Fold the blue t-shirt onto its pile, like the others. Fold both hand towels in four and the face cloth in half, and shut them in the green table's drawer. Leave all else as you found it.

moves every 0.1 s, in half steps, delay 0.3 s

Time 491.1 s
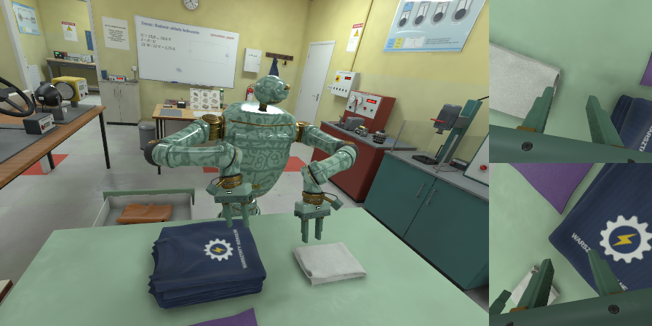C524 R512613382526592471410534527046e434578429 L574621388513594469408500461046e615566459

R507502459488470512500 L493488491496498499500
R505502456490470512500 L493490491496496499500
R507500457490470512500 L493490491
R508500455488468512500 L494490489498498500500
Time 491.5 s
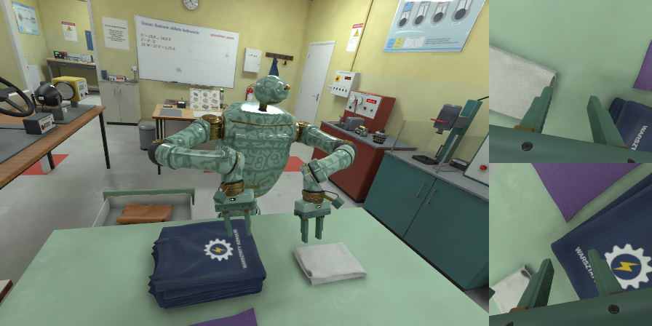C524 R513613374525592470404527503046e439576427 L573619385513594469409499459046e612565458

R507502457490468512500 L494490489498496500500
R508500455490470510500 L492490488496496499500
R507500457490472510500 L491490490
R506500463490476509500 L493492491498498500500
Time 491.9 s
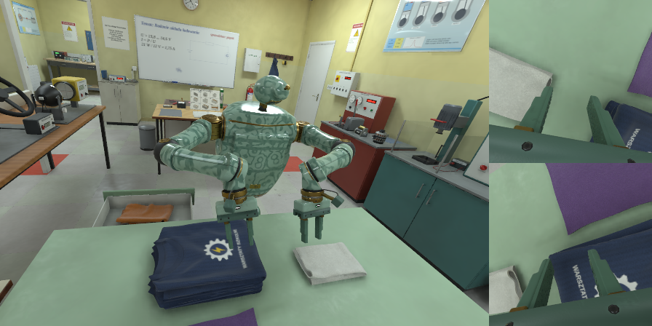C524 R515614364523592469404518479046e445574424 L571617383514593467410498457046e610564457

R505500472493482507500 L495494493
R502500486495490503500
hold
hold
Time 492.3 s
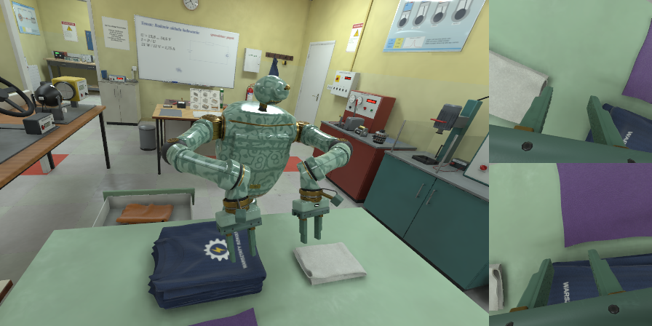C524 R516614355523592469409508459046e453572422 L570615380515593466411498455046e606563456

hold
hold
B501498497
B504493486
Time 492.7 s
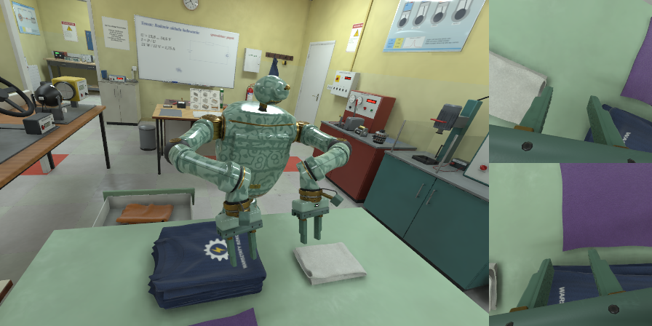C524 R516614353523592468411506455046e454572422 L569615380515593466411498455046e606563456

B509487473
R492500499500500500500 B513481461
B515477454
B515477453
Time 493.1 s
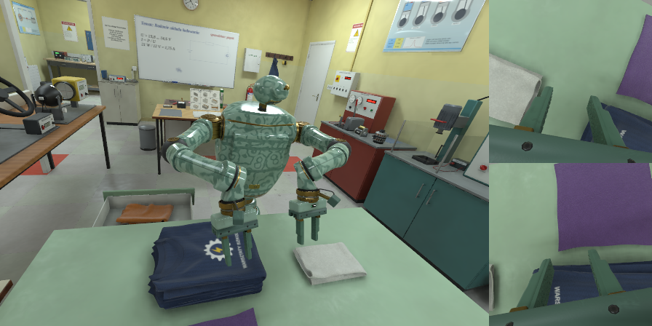C524 R511614352522592467410506457046e451572422 L564614377514593465410497457046e603563454

R502498502 B513479457
B511483465
B507489478
hold
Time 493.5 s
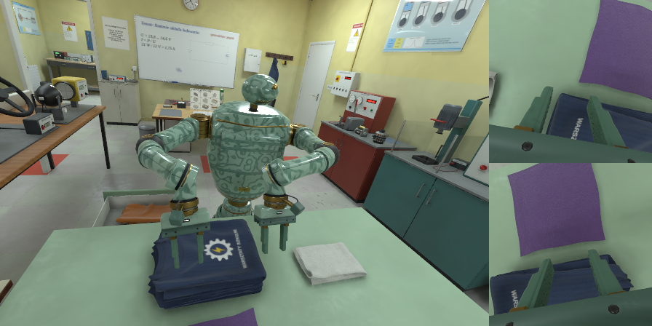C524 R478615346517592465405506469046e431572424 L535615365510593464405498469046e586563436

hold
hold
hold
hold
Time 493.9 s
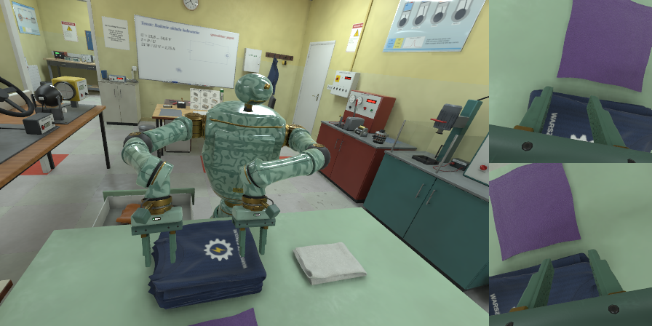C524 R466615346516592464404506474046e419572426 L523615361508593463403498474046e575563428

hold
hold
R500502502 L500502502
R500518500e497512495 L500518500e501508496
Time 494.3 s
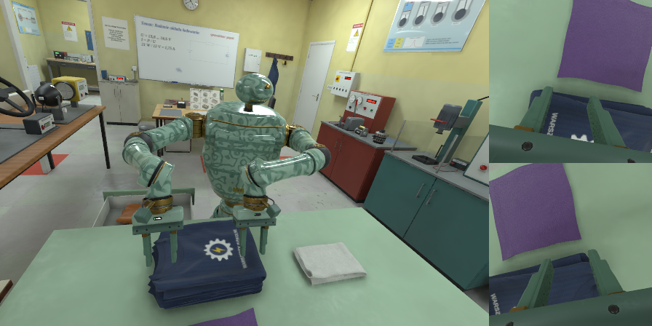C524 R466615346515592464404506474046e419572426 L523615361508593463403498474046e575563428

R500536498e493526493 L500536500e504520490
R500548498502500500500e490536490 L500548498502500500500e508530487
R500548500e488538490 L500548498e509532485
R500538502500500500500e483538491 L500538502e511530486
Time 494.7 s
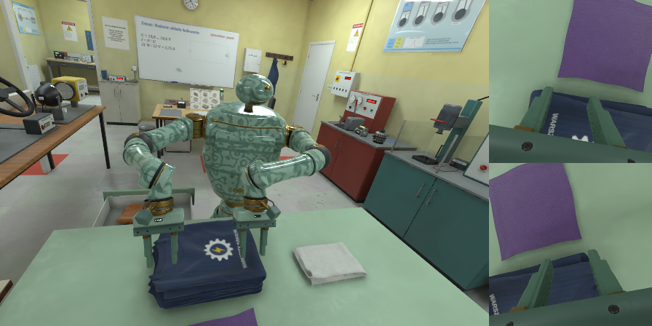C524 R466617346515592464404506474046e419573426 L524617361508593463403498474046e575564428

R499522504498500500500e485530493 L499522504498500500500e512520488
R499504504 L499504504e505504495
R500494502
hold
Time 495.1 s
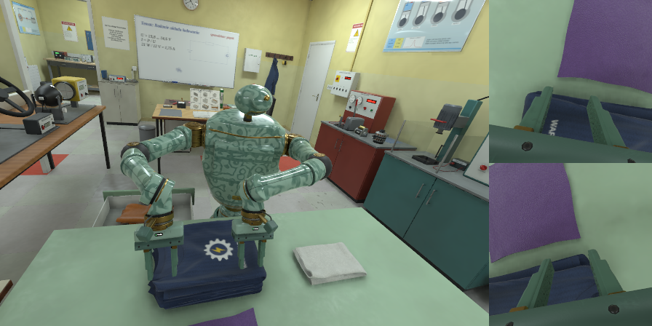C524 R466627346515592464404506474046e417581424 L524627361508593464403498474046e577571425

hold
hold
R504504490 L503502492
R507504481498500500500 L509504483
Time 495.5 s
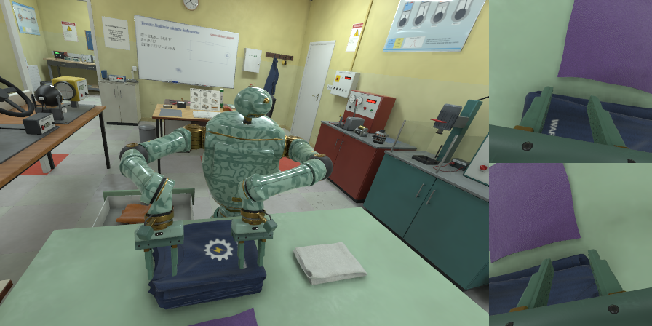C524 R466627346515592464404506474046e416583424 L524627361508593463403498474046e578571424

R512510468 L513510472502500502500
R515514458498498502500 L514516466
R516516456496498501500 L514518464502498502500
R513518460 L516518466502498500500
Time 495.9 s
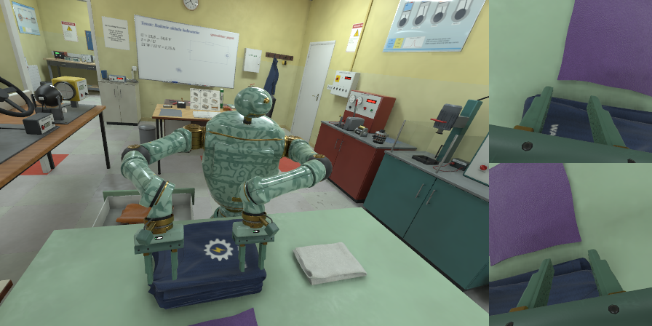C524 R467628343515592463404506474046e418583423 L525628358508593464403498474046e577572424

R512520466496500501500 L513520472502500500500
R511524469 L510524475502500502500
R508526475496500501500 L508524479502498502500
R505526481496500501500 L507526485
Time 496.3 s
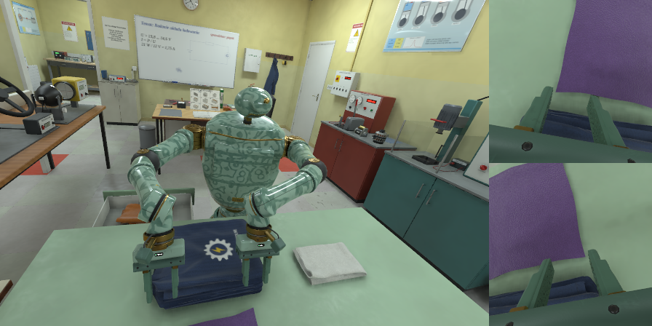C524 R470632334515591462404505473046e427585419 L528632351507594466404497473046e573575423

R502528488 L504528490500500500500
R503530494 L501532494
R503534496500500500500 L501536496500500500500
R501538496 L503540496
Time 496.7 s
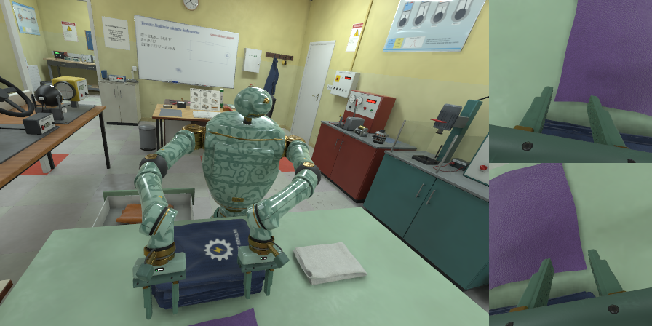C524 R472637329515591460404504473046e435587417 L529637347506594467404496473046e569580423

R501542496 L501542496500500500500
R501544496 L500544498502500500500
R500546498502500500500 L500544498
R500546498 L500546500
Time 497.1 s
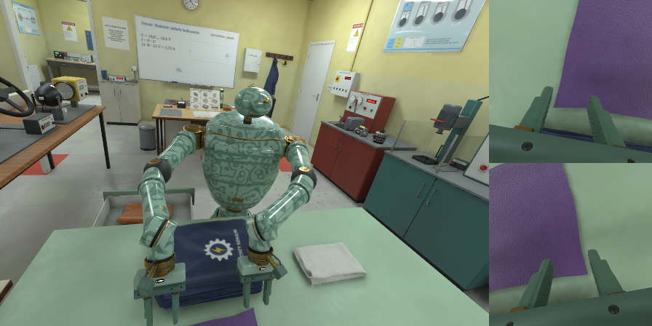C524 R472645328515591461404504473046e438591417 L530646345506594468404497473046e567585423

R502544500 L500544500
R500544500 L502542500500500500500
R500542500500500502500 L500540502
R500540500 L500538502
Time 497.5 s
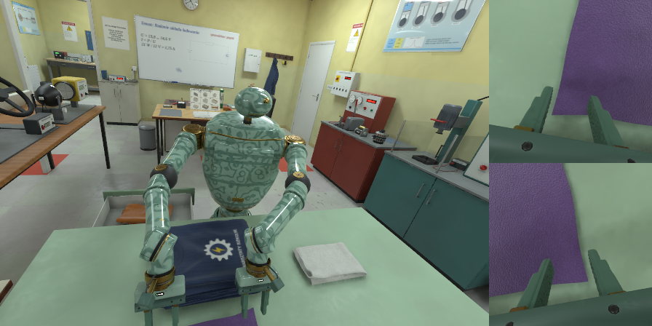C524 R472656327515591462404504473046e444596417 L530656345506595469404497473046e563591424

R500532502 L500530502
R500524502 L500520502
L500510502
R500508500
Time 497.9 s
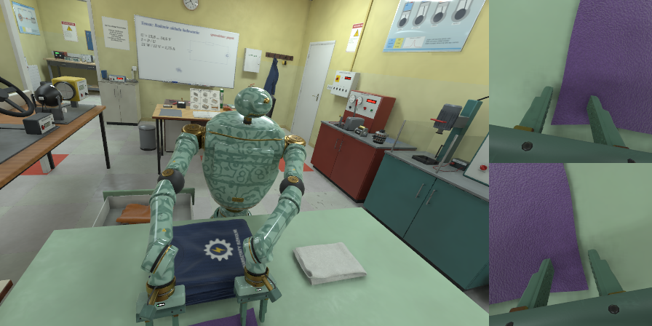C524 R472664327514591462404503473046e450599417 L530664345505595469404497473046e559596425

R500508500
hold
hold
R502508500500500500493 L500510500502500498494
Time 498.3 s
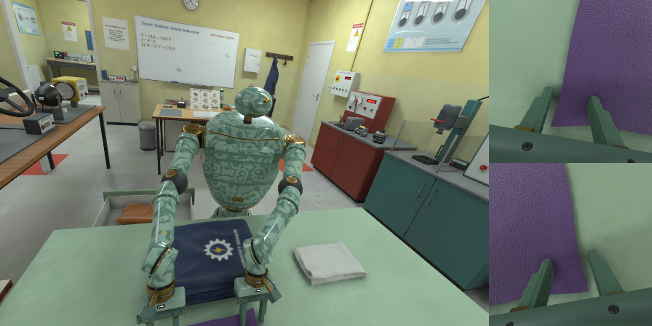C524 R472666327514591461404504473046e452600418 L530665345505595468404496473046e558597426

R506508501500500500488 L496510499500500498488
R504508503502500502500
R502508502502500502492 L498510502500500498492
R504508501 L498510500500500498500
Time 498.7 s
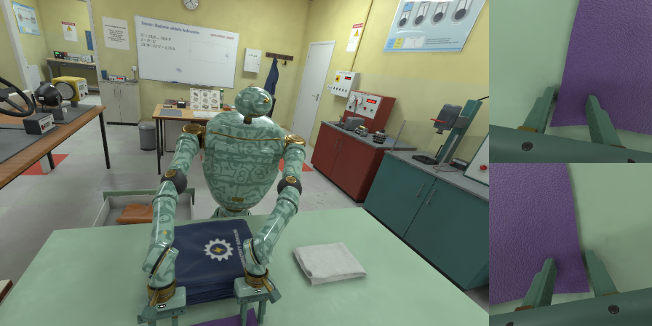C524 R473666327515591461404504472034e452601418 L529665345504595468404495473034e557598426

R500508500500500502495 L500510500498500498495
R502508500 L498510500
R502508500502502502493 L500510502500498498494
R504508503 L498510502
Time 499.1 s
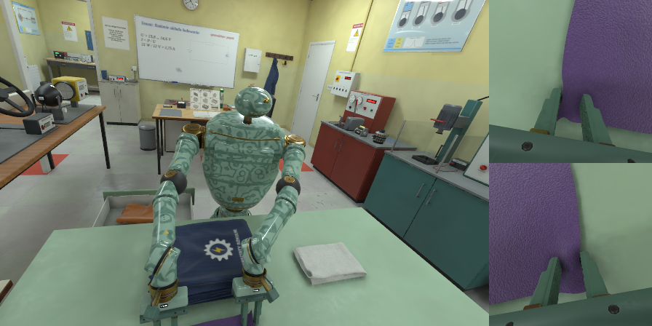C524 R475666327516591461404505472022e452601418 L528664344505594467404495473022e556598426

R502508502500500502495 L500510500500500498494
R500508502500500502500 L498510500500500498500
R500508500502500502496 L500510500501500496497
R502508500 L498510502500500498500
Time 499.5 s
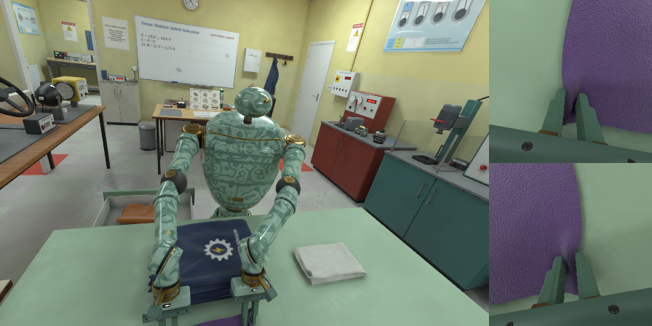C524 R476665328515591462404504473011e452601418 L527664344505594465404495473011e556598426

R502508500 L500510502498498498500
R502508502 L498510500
R504508503 L498510500500500498500
L498510502
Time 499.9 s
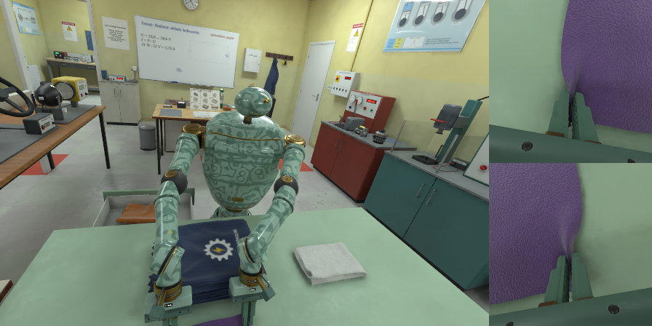C524 R477665328515591462404504472005e452601418 L526664344506593464404495473007e554598427

L500510502
hold
hold
hold
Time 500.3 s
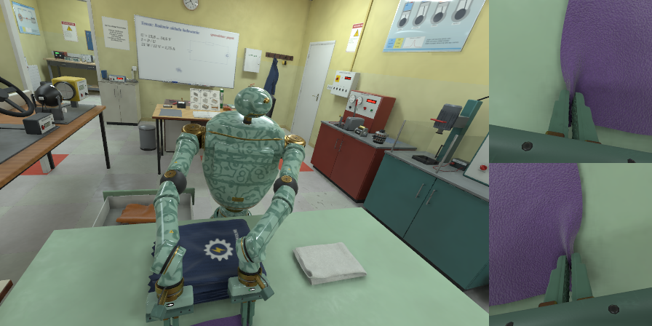C524 R477665328514591461404504473005e451601418 L526664344507593463404496473006e554598427

R500496500 L500498502
R500482500 L498484502
R500460502 L500464500500500500500
R501442504 L500446502498500500500
R501438504 L502440502
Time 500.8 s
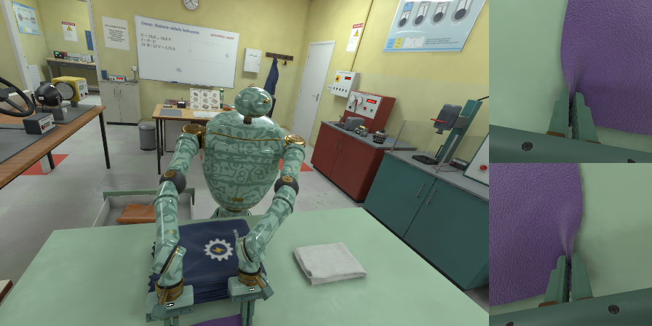C524 R477665328514591462404504472005e451601417 L526664344507593464404496473006e554598427

R502442502 L500442502
R500442500500500500500 L500442500
R498440500 L500440500
R500440500 L500440500
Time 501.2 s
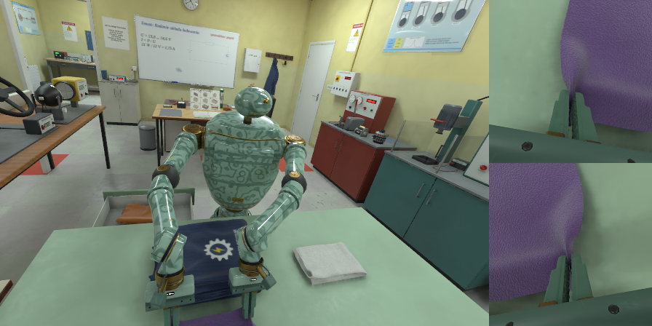C524 R478654328514591462404503473005e445596417 L526653344507593463404496473006e560592425

R502442502 L500442500
R502442500 L500442500
R500442500 L500440500
R500442502 L500442500
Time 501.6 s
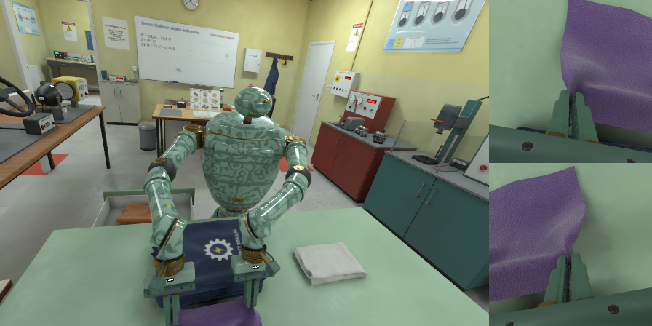C524 R477641328514591462404503473005e443590416 L526641343507593463404496473006e562584424

R500442502 L500442502
R500440500 L500442502
R500440502 L502440500
R502442502 L502442500
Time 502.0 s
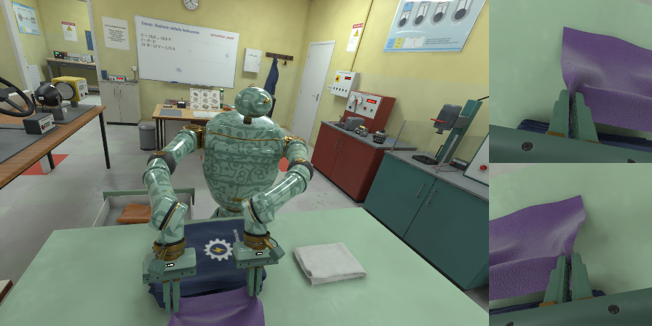C524 R478629328514591462404503473005e442583416 L526629343507593463404496473006e562577424

R500442502 L500442502
R502440502 L500442502
R502440502 L500440502
R500442502 L500440502
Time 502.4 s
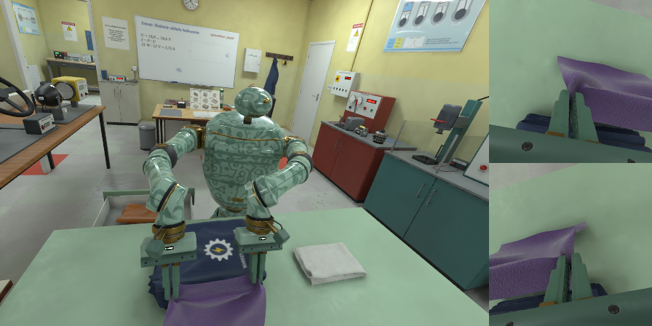C524 R477617328514591462404503473005e444576416 L526616343507593463404496473006e560571425

R500442502 L500442502
R499442506 L501444504
R498442510 L498444510
R495444515 L495444515
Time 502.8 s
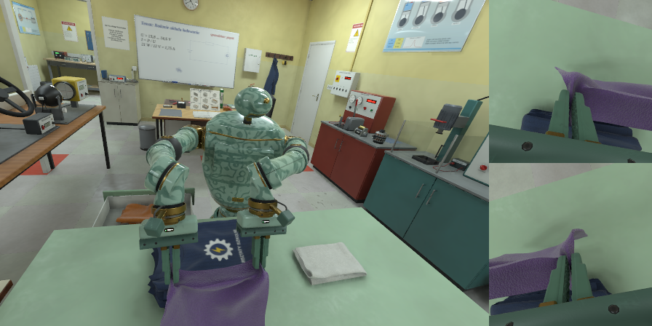C524 R478605328514591462404504473005e448569416 L526604343507593463404496473006e556565427

R495446519 L495446517
R495454519 L495454517
R496468513 L497468516
R499482508 L499482508
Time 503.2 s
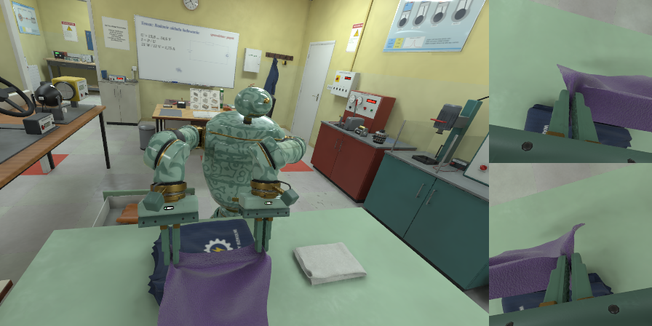C524 R477593330514591462404503473005e450562418 L525592345507593463404496473006e550560429

hold
L500500502
hold
hold
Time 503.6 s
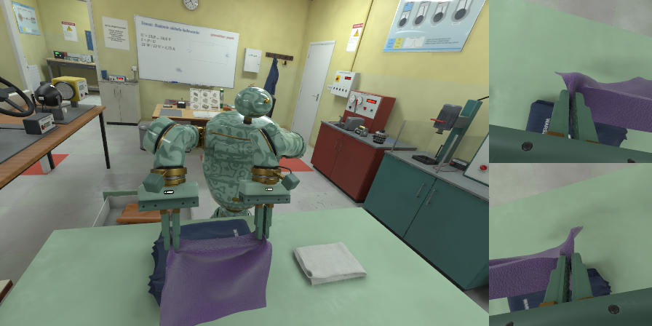C524 R476587332514591462404503473005e448559419 L525586347507593463404496473006e550556431

hold
hold
hold
R500498502
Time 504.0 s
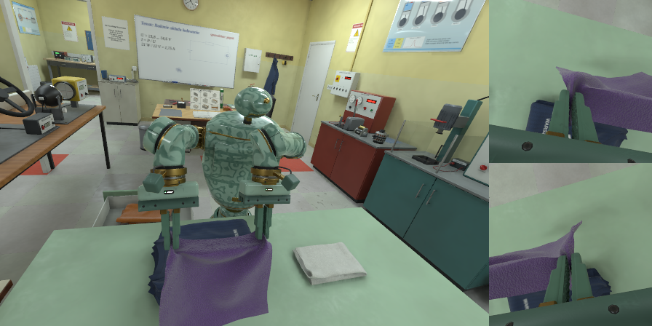C524 R476587332514591462404503473005e448558419 L525587347507593463404497473006e550556430

hold
hold
L500496502
R500490502 L500490502
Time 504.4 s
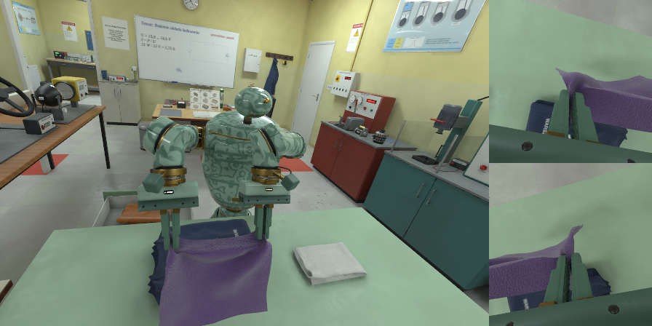C524 R476587332514591462404503473005e448558419 L525587347507593463404497473006e550556430

R499486504e504492503 L500486502e483496507
R500488502e506492503 Le474498510
hold
R502502500
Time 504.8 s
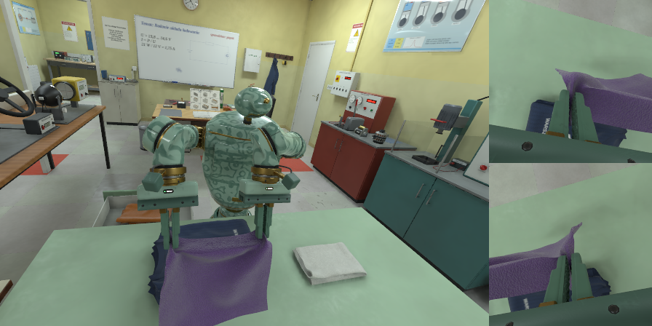C524 R476586332514591462404504473005e448558419 L525586347507593463404496473006e549556431

hold
hold
hold
hold
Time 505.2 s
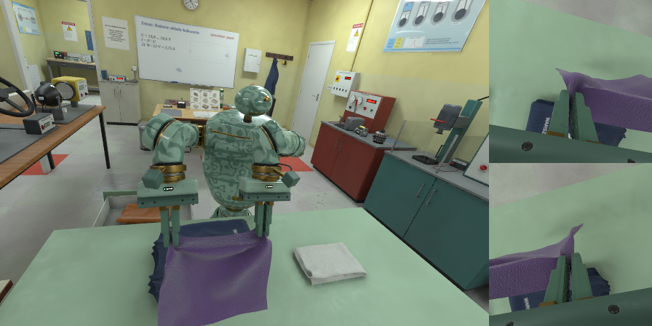C524 R476586332514591462404503473005e449557419 L525585347507593463404496473006e546556432

hold
hold
R500498502
hold
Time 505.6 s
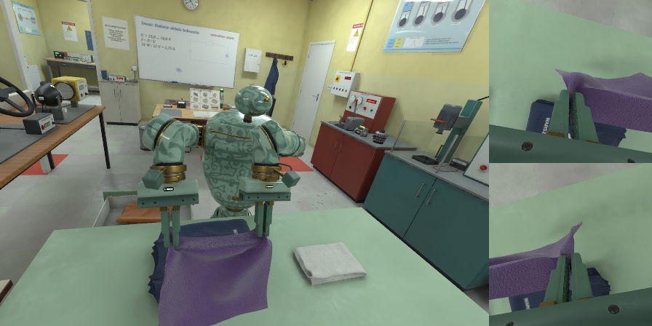C524 R476585332514591462404503473005e449557419 L525585348507593463404497473006e546556432

hold
hold
hold
hold
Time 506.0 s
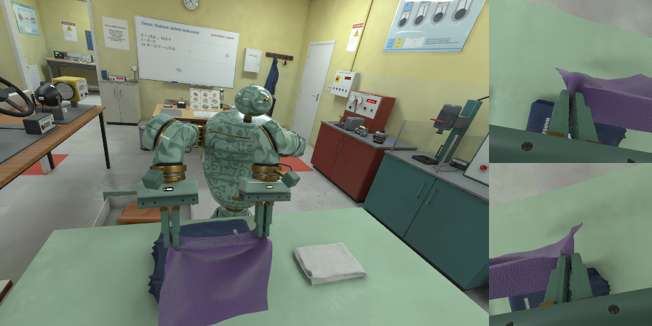C524 R476585332514591462404503473005e449557419 L525585347507593463404497473006e546556432

hold
B497505502
B493512505
B488520509
